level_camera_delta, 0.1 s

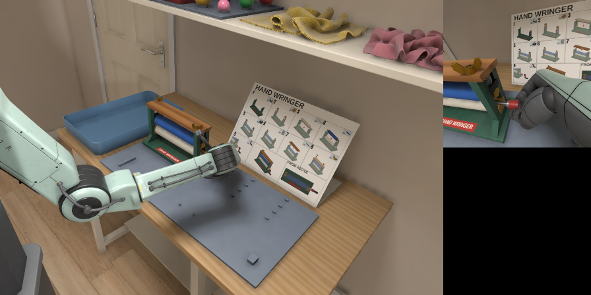R 2 644 861, -48 74 47, 73 3 69, 0, tips 20 43 147, 22 68 149, 8 54 76, -14 52 68. Base. Camera 713, 3 56 83, 100 -6 0

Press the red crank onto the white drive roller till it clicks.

R496500504t506531486i506468484m500499500r500499500 B500500500
